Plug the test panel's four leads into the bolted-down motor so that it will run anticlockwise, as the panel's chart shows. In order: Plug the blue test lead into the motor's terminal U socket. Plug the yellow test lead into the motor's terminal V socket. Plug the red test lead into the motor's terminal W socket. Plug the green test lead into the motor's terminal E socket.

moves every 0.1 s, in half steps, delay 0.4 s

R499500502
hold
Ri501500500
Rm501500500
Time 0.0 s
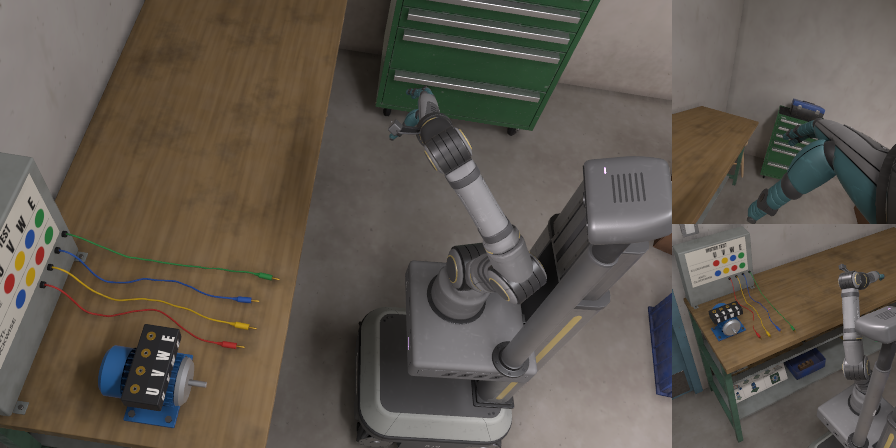C556 R555728467461581544539471588081t513490603i520589604m505590605e610759397

Ri502500500m502500500
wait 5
B505501497
B518503488
B533506478
B542507473
R494500501 B541507474
B530505481
B514503491
hold
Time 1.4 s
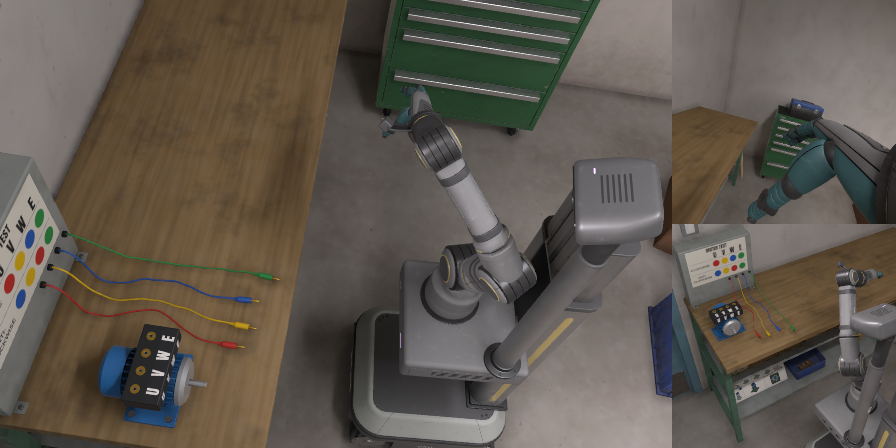C556 R547729469463581546542471586081t513490603i520589604m505590605e596759396

hold
hold
hold
hold
R489506505499496494500
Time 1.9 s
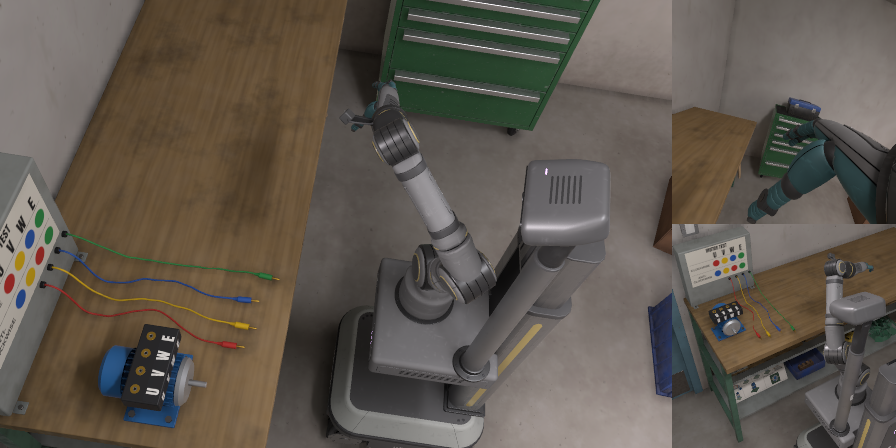C556 R538728471465581548546471584081t513490603i520589604m505590605e587759396

R468520515496484485500
R434542526490468469500e495484528
R401570532485446451500e490476544
R371598531482426437500e486470560
R348624518480404429500e486468575
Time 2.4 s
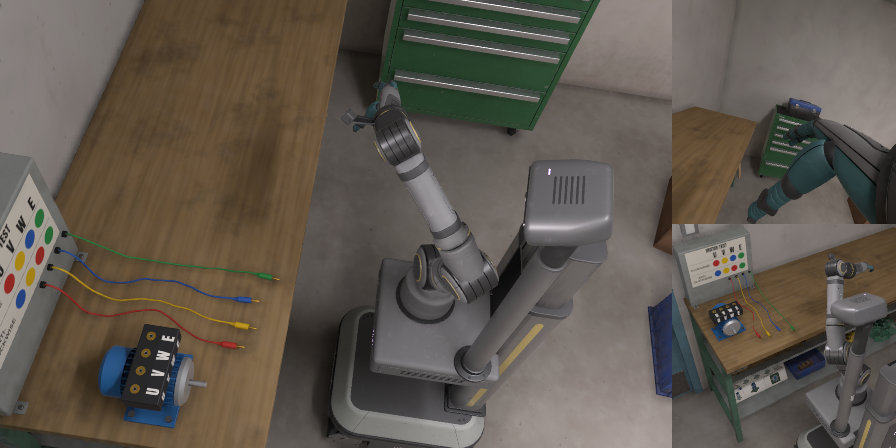C556 R536730472466582546542470585081t513490603i520589604m505590605e587758397

R336644493480384429500e486470589
R332656459483366433500e483474600
R340654423486352442500e482480609
R354638387489344459500e482488613
R377610357492342480500e482496613
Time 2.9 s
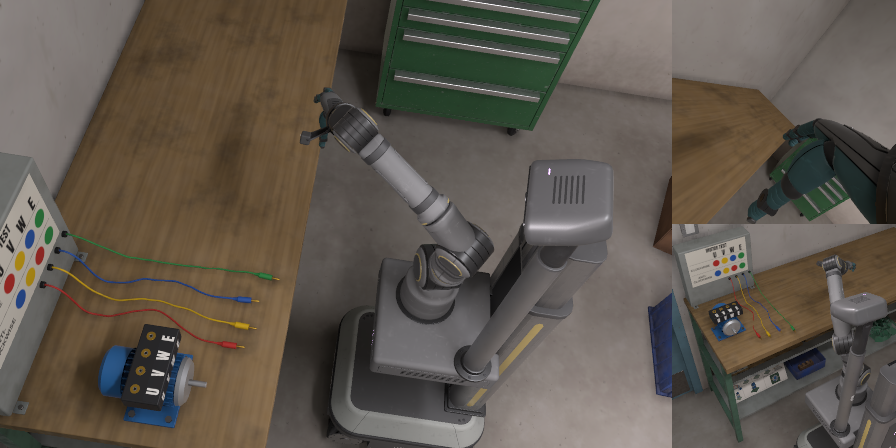C556 R508753475491598520472478593081t513490603i520589604m505590605e583752412

R402574337493346500500e484506610
R428538331495358518500e484512603
R450504338494374530500
R471478357496394538500
R486462385495414540500
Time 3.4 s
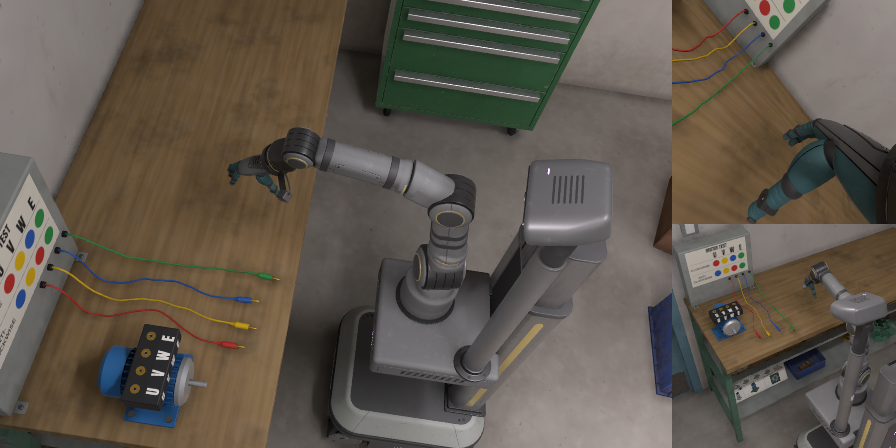C556 R476783445501599512400501496081t513490603i520589604m505590605e579749437

R498460414494436537500
R502468443494458527500
R503480471496478517500
hold
hold
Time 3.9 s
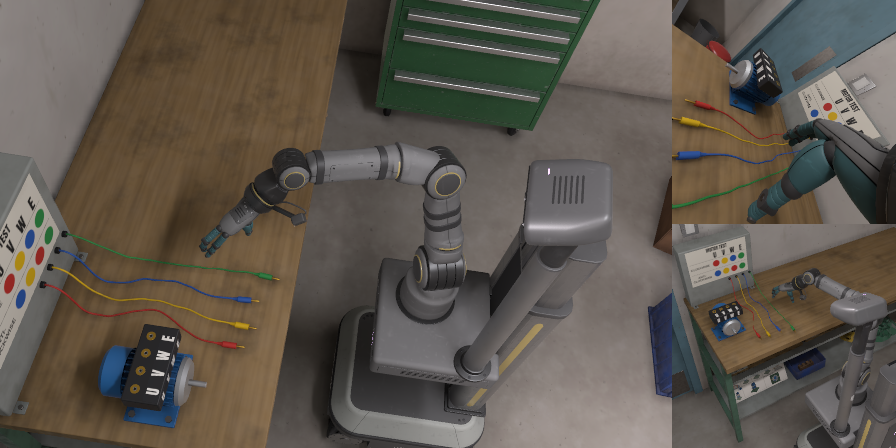C556 R471778418471596501428478434081t513490603i520589604m505590605e576754454

hold
R502506497501494496500t500502501i500495501m500497500
R504514493503488492500t500508501i500489501m500492500
R507522490504482491500t500512501i500486501m500488500
R509526490505478489500t500512501i500488500m500488500
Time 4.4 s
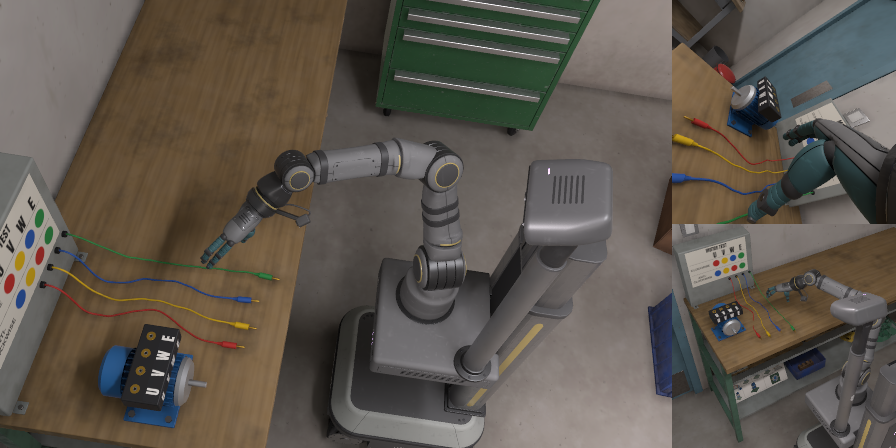C556 R471776414464593496436472428081t513490603i520589604m505590605e576755458

R511528488505478489500i500489500m500488500
R511530488506478487500t500506499i500489500m500488500
R509530490505478489500t500503498i500489500m500488500
R509530490505476489500t500507499i500488500m500488500
R509532490505478489500t500511500i500494500m500489500
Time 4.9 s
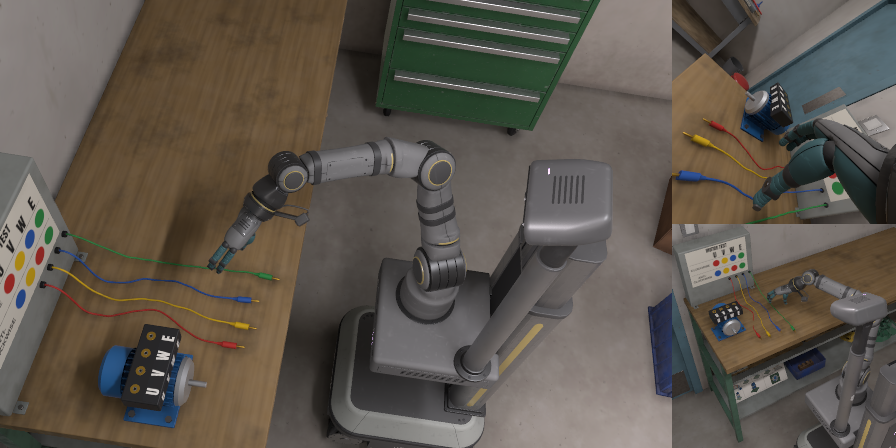C556 R473781412472596494446480418056t513504606i520571606m505574605e572757460

R508532488506478487500t500511500i500495500m500495500
R507534490506478487500t500511500m500496500
R506534492505476489500t500503499i500496499m500497499
R507534493505476489500t501516496i499490497m500489496
R506534494505478489500t500503500i501500500m500499500
